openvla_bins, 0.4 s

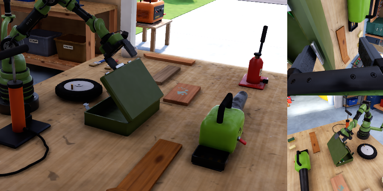R -76 -139 1468, 61 79 -2, 65 -52 -55, 93. Camera 678, 4 -92 -38

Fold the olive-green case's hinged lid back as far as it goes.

173 115 100 114 138 102 253
